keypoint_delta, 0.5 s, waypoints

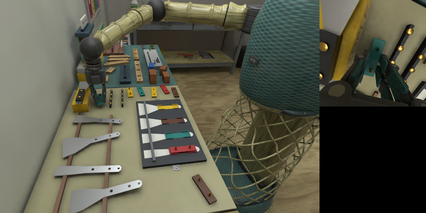R -264 482 725, 0 100 0, 97 0 25, 25. Base. Camera 523, 2 59 81, 100 -4 0

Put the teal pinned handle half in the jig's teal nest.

R590474448514500493487500508 B500500500
